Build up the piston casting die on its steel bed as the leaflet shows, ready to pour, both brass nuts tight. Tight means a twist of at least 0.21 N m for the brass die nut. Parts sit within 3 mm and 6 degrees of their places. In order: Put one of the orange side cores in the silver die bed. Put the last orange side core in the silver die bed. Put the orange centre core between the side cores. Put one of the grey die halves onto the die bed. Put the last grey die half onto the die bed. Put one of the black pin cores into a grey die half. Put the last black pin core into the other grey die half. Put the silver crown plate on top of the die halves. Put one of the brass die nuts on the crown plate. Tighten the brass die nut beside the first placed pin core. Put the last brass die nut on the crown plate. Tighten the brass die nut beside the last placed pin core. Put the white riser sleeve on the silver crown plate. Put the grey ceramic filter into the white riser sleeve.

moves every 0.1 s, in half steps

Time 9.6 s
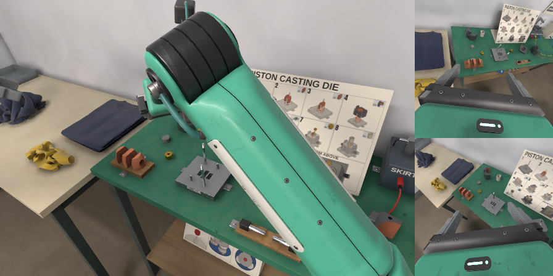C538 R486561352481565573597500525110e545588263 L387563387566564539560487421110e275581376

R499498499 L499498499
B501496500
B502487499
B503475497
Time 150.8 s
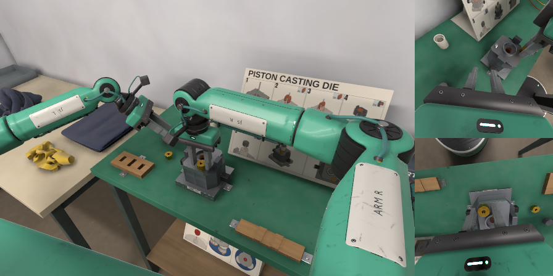C538 R486630384500600500411500546036e562576328 L461622416568573500500500400030e345592367

R501498499503390500500
R500498497501390501500
R501498496500388500500
R500498497500396500500
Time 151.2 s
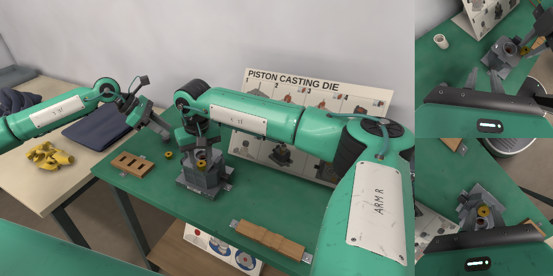C538 R486630384499600500406499466036e562575328 L461622416568573500500500400030e345592367

R500498497500436500500
R501498499500476500500
R503498497
hold
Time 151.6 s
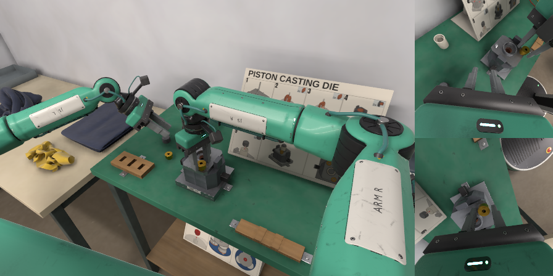C538 R486630384499600500427499432036e562574328 L461622416568573500500500400030e345592367

hold
hold
R500498497500500500486
hold
hold
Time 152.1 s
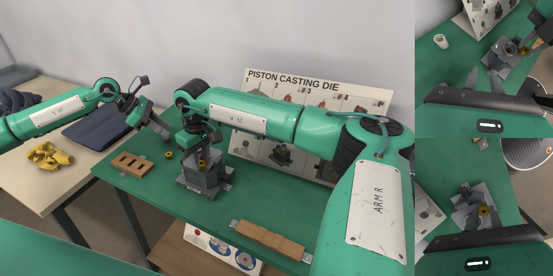C538 R486630384500600500427500432027e562574328 L461622416568573500500500400030e345592367

hold
R500498497501526501492
R500498497500570500500
R501498496500600500504
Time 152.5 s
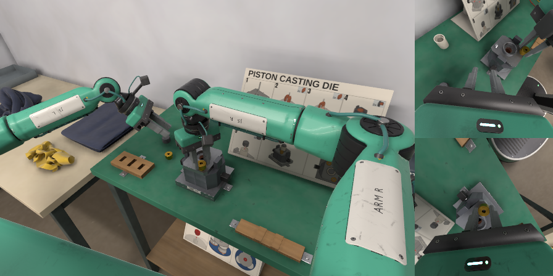C538 R486630384500600500408500460026e562574328 L461622416568573500500500400030e345592367

R501498496500608500500
R501498496500610500500
R501498496499612501500
R500498497499612501500
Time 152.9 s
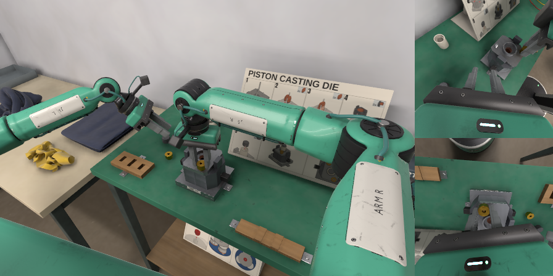C538 R487630384500600501408499540026e562575328 L461622416568573500500500400030e345592367

R500498497499610501500
R500498497499610501500
R500498497499610501500
R500498497500610500500
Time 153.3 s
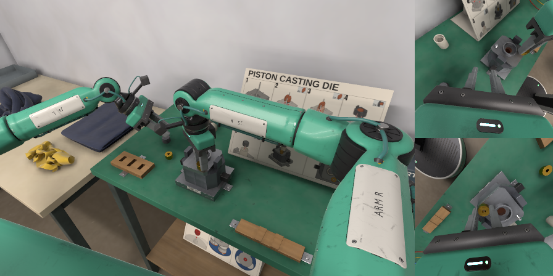C538 R487630384500600501457499590026e562577328 L461622416568573500500500400030e345592367

R500500497500612500500
R500500497499612501500
R500500497499610501500
R500500497499610501500e492520503
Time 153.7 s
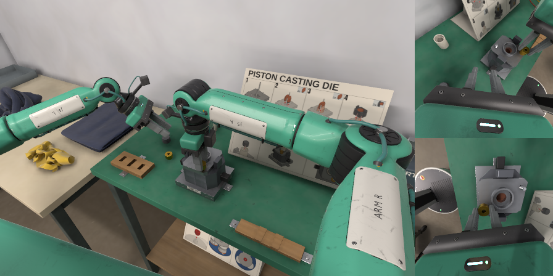C538 R487630384500600501538499593026e562578328 L461622416568573500500500400030e345592367

R499500499499612501500
R499500499499612501500
R499500499499612501500
R500500500499610501500
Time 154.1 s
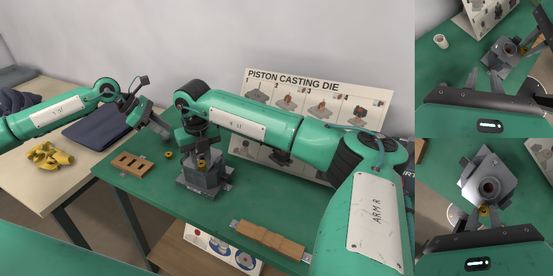C538 R486630384500600500597500525026e561581328 L461622416568573500500500400030e345592367

R500500500499610501500
R501500499500612500500
R501500499500612500500
R501500499500610500500
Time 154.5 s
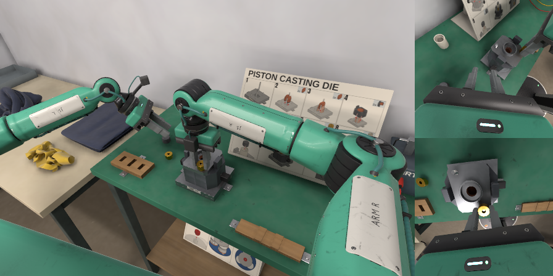C538 R486630384500600500584500446026e561584327 L461622416568573500500500400030e345592367

R501500499500610500500
R501500499500586500510
R501500499500544500500
hold
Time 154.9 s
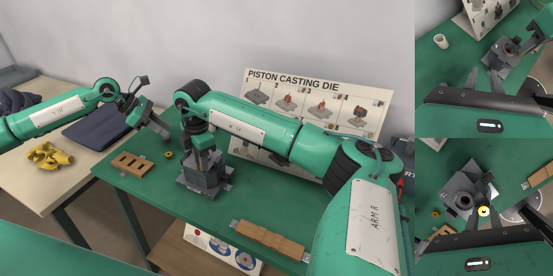C538 R486630384500600500548501412026e560586327 L461622416568573500500500400030e345592367

hold
hold
hold
R501496496500474500500
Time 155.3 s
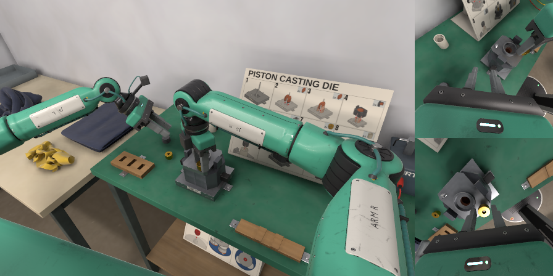C538 R486631384500600500550500413036e560586327 L461622416568573500500500400030e345592367

R501496496500428500500
R501498499500396500500
R501498499500386500500
R501496499501384501500
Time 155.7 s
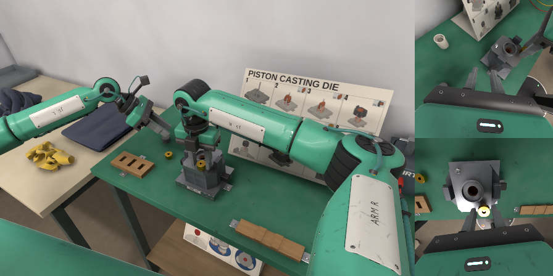C538 R486630384500600499596500471036e560583328 L461622416568573500500500400030e345592367

R501498496501384501500
R501498496501384501500
R501498499501384501500
R501498499500410500500
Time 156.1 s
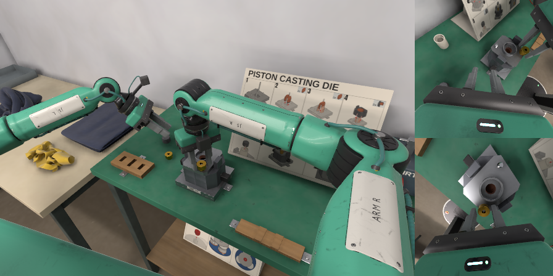C538 R486630384500600500585500552036e561581328 L461622416568573500500500400030e345592367

R501498499500456500500
hold
hold
R501498496
R501498496500500500486
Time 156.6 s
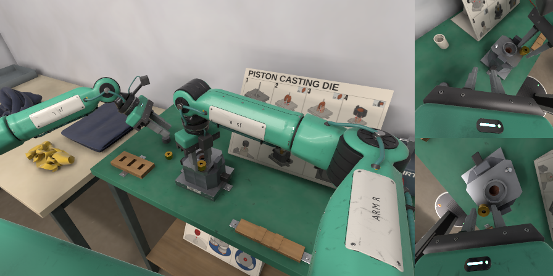C538 R486630384500600499579500561036e561580328 L461622416568573500500500400030e345592367

hold
hold
hold
R501498499503510500500
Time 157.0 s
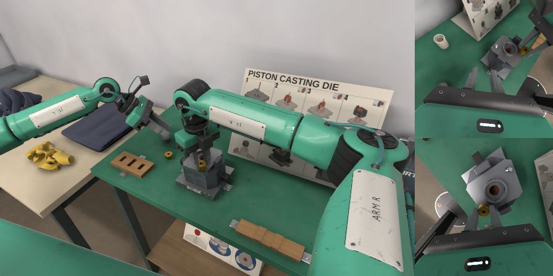C538 R486630384500600499580500560027e561580328 L461622416568573500500500400030e345592367

R501498499501526499492
R501498499500538500500
R500498497500542500500
R500498497500542500500
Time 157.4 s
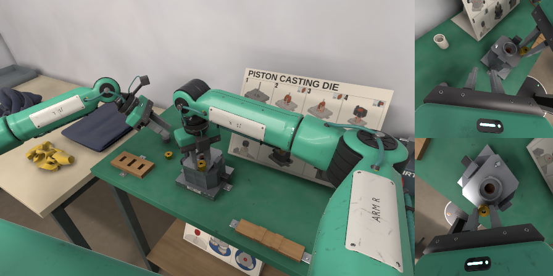C538 R486630384500600500593500536026e561581328 L461622416568573500500500400030e345592367

R501498499500542500500
R501498499500542500504
R501498499500542500500
R501498499500540500500
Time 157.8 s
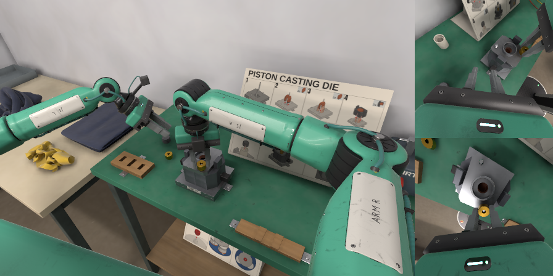C538 R486630384500600500600500506026e561581328 L461622416568573500500500400030e345592367

R501498499500542500500
R501498499500542500500
R501498499500542500500
R501498499500542500500
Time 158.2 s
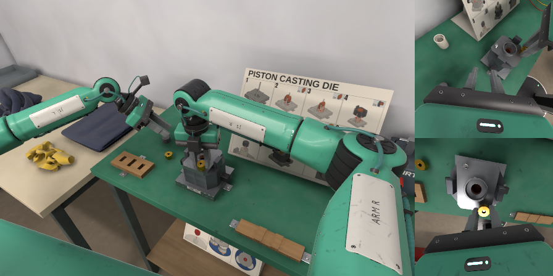C538 R486630384500600500597500475026e561582328 L461622416568573500500500400030e345592367

R501498499500542500500
R500498497500542500500
R500498497500542500500
R501498499500484500500
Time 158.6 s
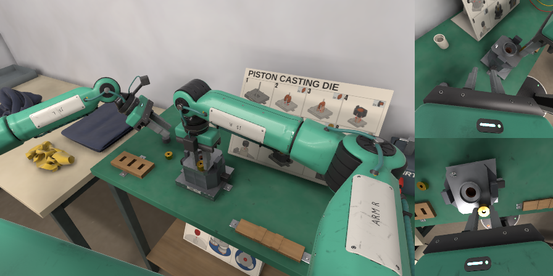C538 R486630384500600500587500451026e561583327 L461622416568573500500500400030e345592367

hold
hold
hold
hold
R500498497500514500500
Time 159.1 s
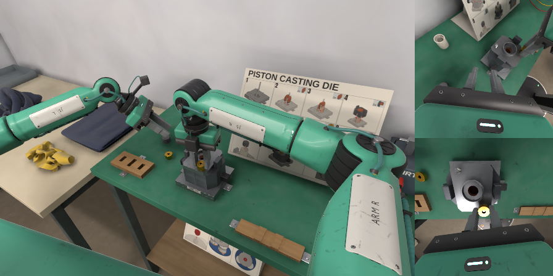C538 R486630384500600500592500462026e561583328 L461622416568573500500500400030e345592367

R500498497500528500500
R500498497500522500500
hold
hold
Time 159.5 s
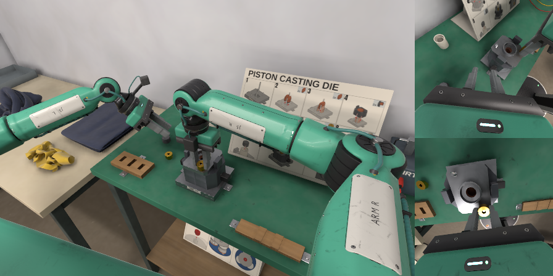C538 R486630384500600500587500452026e561583328 L461622416568573500500500400030e345592367

R500498497500502500511
hold
hold
R503498497
hold
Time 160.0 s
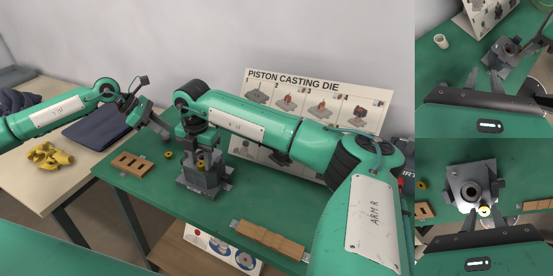C538 R486630384500600500587500451037e560583328 L461622416568573500500500400030e345592367

hold
hold
R504486496503500500500 L500504500499498504512
R511474497507496501500 L499510501495494511500
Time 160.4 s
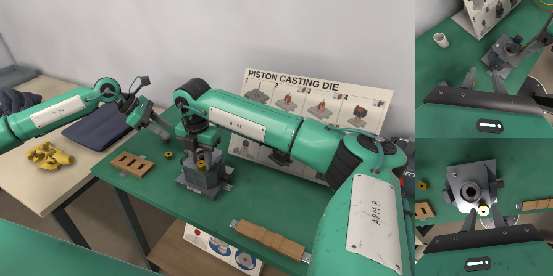C538 R487629384500600500587500451037e561583327 L461622417567574500501499400038e345592368

R531464494516488501500 L496520504491490521500
R555464489524480501500 L493532507489484531500
R585474487538470501500 L492546511487476543500
R609486485549462498534 L489554514484470551500
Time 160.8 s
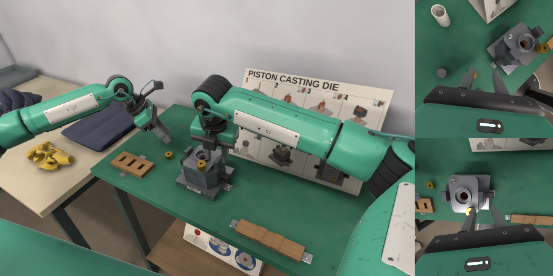C538 R497623383498598518593508465037e574580319 L460629419549587500513492401042e352589372

R623494482558458492500 L486556517487468554500
R624494480559456487500 L485552516490468554500
R608494479553462485500 L485544513494470547500
R589494483545470485500 L487534510497476538500
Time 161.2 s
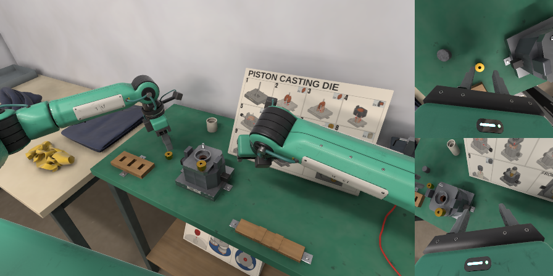C538 R525622379494581559600506502071e598583290 L456642423510599500541495409042e367585378

R561496489531480488500 L489524509499482527500
R537496494518490493500e523496450 L493514504500490517500
R516496498510496496500e509496479 L494506500502496507500
hold
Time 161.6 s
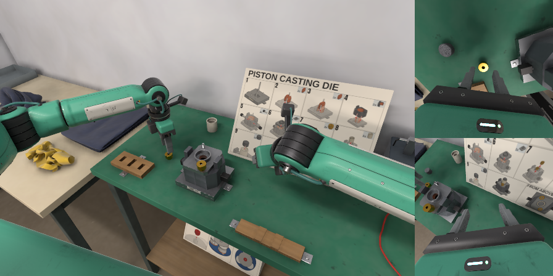C538 R533621378493573568599501510071e605583276 L455645424500600500547500412042e373585380

R499498499 L499498499
hold
hold
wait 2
R496498499
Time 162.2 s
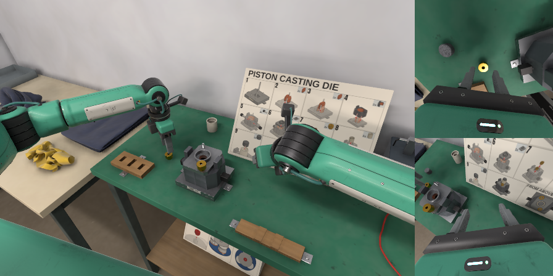C538 R533621378493573568599500510071e605583276 L455645424500600500547500412042e373585380

hold
hold
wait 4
L496508499
L494520497
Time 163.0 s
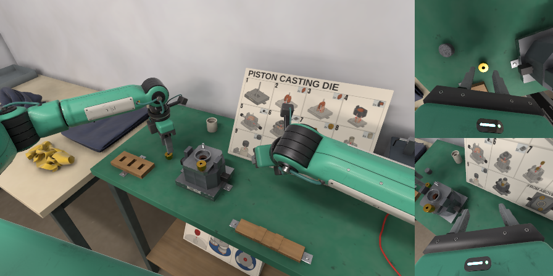C538 R532621378493573568599500510071e604583277 L455645424500600500547500412042e373585380

L494532497
L496536499
L499530499
L500518497
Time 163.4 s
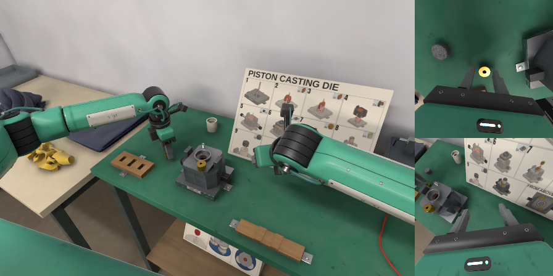C538 R532621378493573568599500510071e604583277 L454653424500600500547500412042e373588379

L500508497
hold
hold
L499498499500500500460
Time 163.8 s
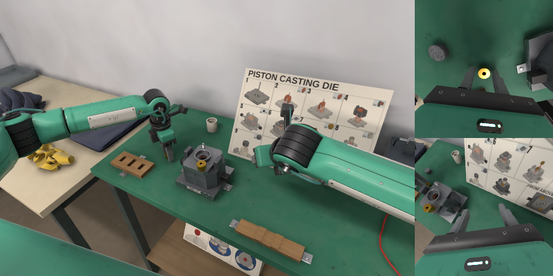C538 R532621378493573568599500510071e604583277 L455654424500600500547500412042e373589379

L499498499500500500460
L499498499500500500469
hold
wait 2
L501484496500498500500
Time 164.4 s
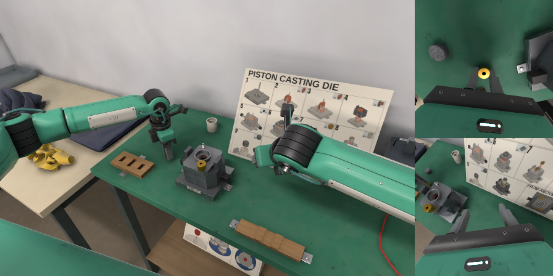C538 R532621378493573568599500510071e604583277 L454654424500600500547500412025e373589379

L507464493500494500500
R500498497 L520440488500488500500
L532420481500480500500
L549408475500470500500
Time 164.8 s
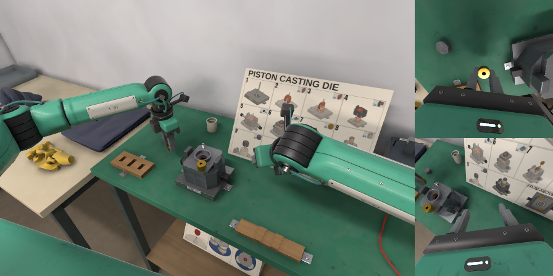C538 R532621378493573568599500510071e604583276 L460640421500600500557500418025e375585380

L562410468500462500500
L577416460500456500500
L585428457500450500500
L583450457500450500500
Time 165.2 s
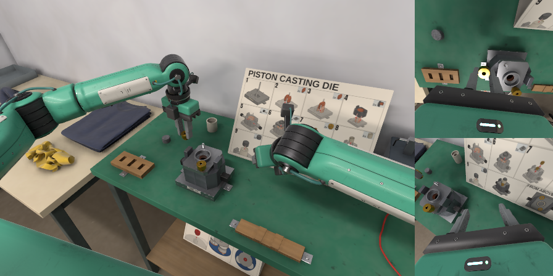C538 R532621378493573568599500510071e604583276 L474625414500600500579500438025e387578383

L574470460500456500500
L556492471499466499500
L536508479499476499500
L515514490500488500500
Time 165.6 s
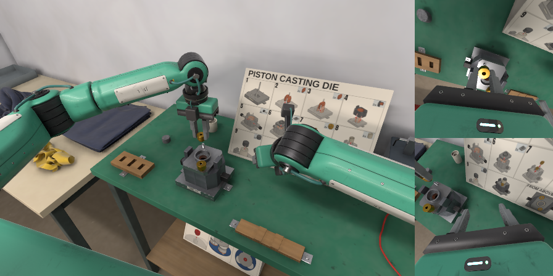C538 R533621378493573568599500510071e604583277 L488623408500600499593500462025e397577383

L503510497
L499504499
hold
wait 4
L497500497
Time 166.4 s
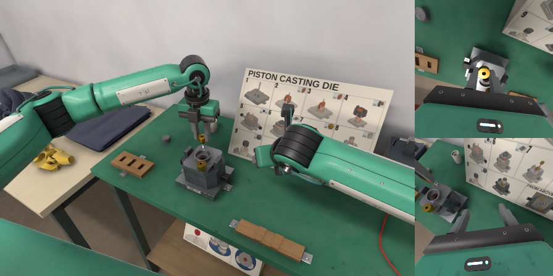C538 R533621378493573568599500510071e604583276 L488624408500600500593500463025e398578383

L497504500
L497508500
L499508499
L499508499
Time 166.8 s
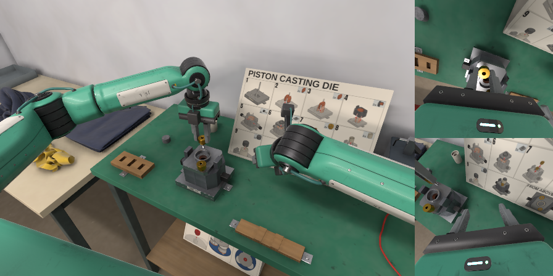C538 R532621378493573568599500510071e604583276 L488626408500600499593500462025e398579383

L499508499
L497508497
L497508497
L497508500
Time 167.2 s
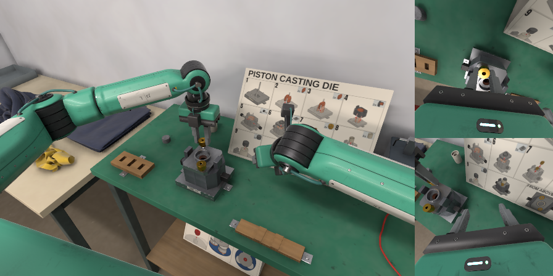C538 R532621378493573568599500510071e604583276 L488629408500600500593500463025e398580383

L499508499
hold
hold
L499498499
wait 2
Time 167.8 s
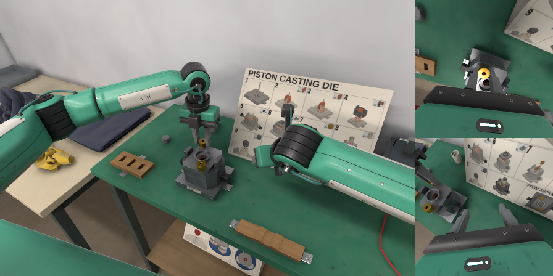C538 R532621378493573568599500510071e604583276 L488629408500600500593500462025e398580383

hold
L499502499500546500504
L499504499500594500500
L499506499499614499500
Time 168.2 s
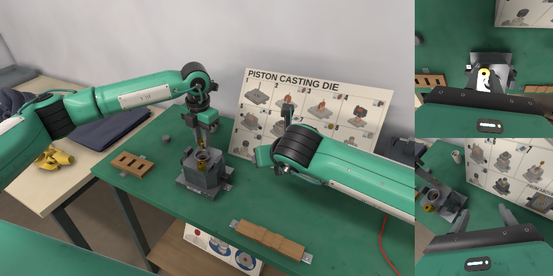C538 R532621378493573568599500510071e604583276 L488629408499600500568500427025e398580383

L499506499499616499500
L499506499499618499500
L497506497499618499500
L497506497499616499500
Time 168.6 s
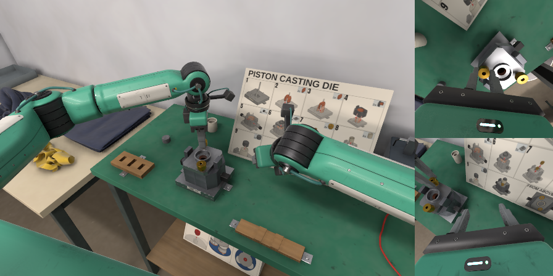C538 R532621378493573568599500510071e604583276 L488629408500600500488500401025e398578383

L498506496499616499500
L498506496500618500500
L498506496500618500500
R499498499 L498506496497616500500
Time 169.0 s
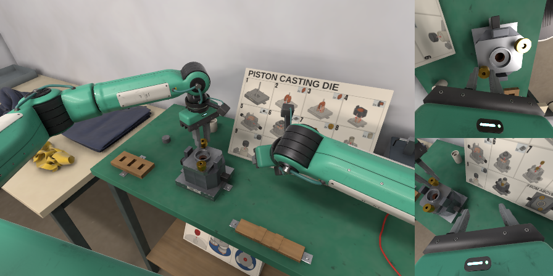C538 R532621378493573568599500510071e604583276 L488629408500600500417500444025e398577383

L498506496499616501500
L497506494500618500500
L497506494499618499500
L497506494499616501500
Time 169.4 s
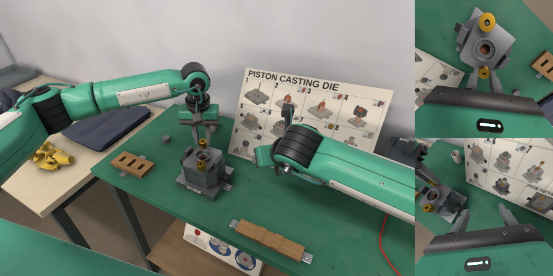C538 R533621378493573568599500510071e604583276 L488629408500600501403500526025e398575383

L497506494499616501500
L496506496499618501500
L496506496499610501510
L496506496499570501500
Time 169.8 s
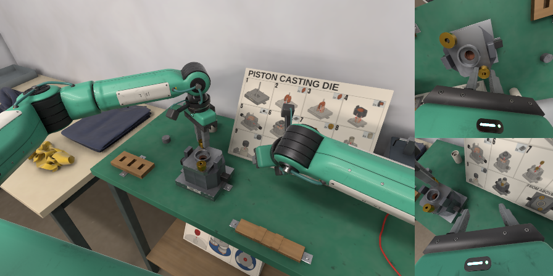C538 R533621378493573568599500510071e604583276 L488630408500600500452500587035e398574383

hold
hold
L497498497500492500500
L497498497500454500500
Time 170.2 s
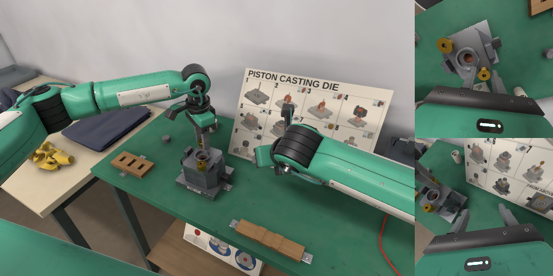C538 R533621378493573568599500510071e604583276 L488630408499600500450500587035e398575383

L499498499500414500500
L497498500500394500500
L499498499500388500500
L497498497500388500500
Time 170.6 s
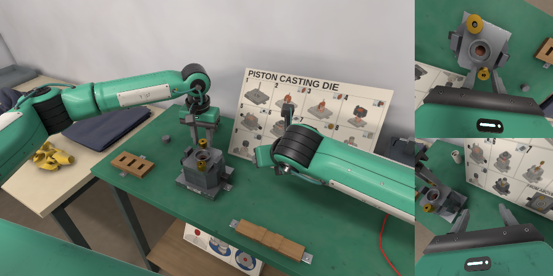C538 R533621378493573568599500510071e604583276 L488630408500600500407500536035e398576383

L497498497500390500500
L497498500500390500500
L499498499500388500500
L497498497500388500500
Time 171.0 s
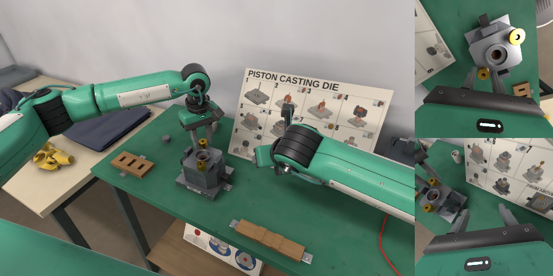C538 R532621378493573568599500510071e604583276 L488630408500600499410499456035e398577383

L497498497501390501500
L499498499501390501500
L499498499500390500500
L499500499500388500500
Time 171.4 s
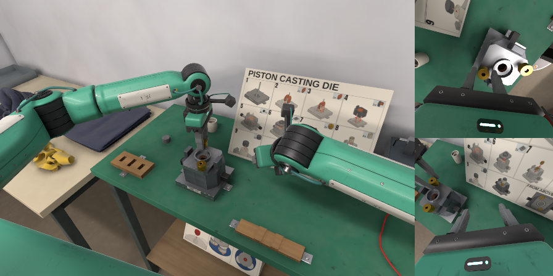C538 R533621378493573568599500510071e604583276 L488630408499600499482499402035e398578383

L499498499500388500500
L499498499500390500500
L497498497500390500500
L497500497501388501500
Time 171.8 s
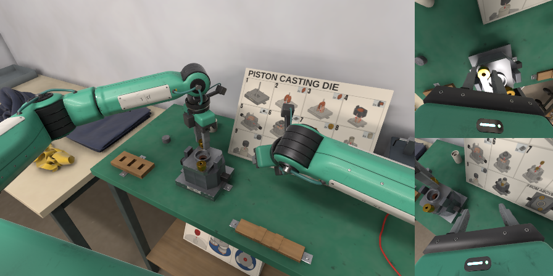C538 R533621378493573568599500510071e604583276 L488630408500600499560499420035e398579383

L499498499501388501500
L499498499500390500500
L499498499500390500500
L499498499501390501500
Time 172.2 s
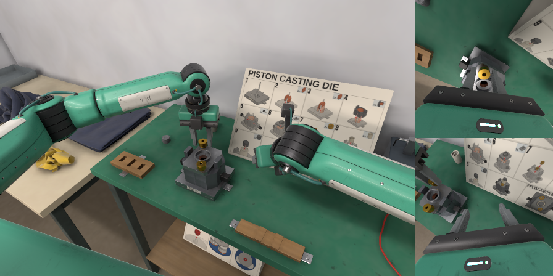C538 R532621378493573568599500510071e604583276 L488630408500600499600500490035e398581383

L499498499501388501500
L497498497500388500500
L497500497500390500500
L497498500500390500500
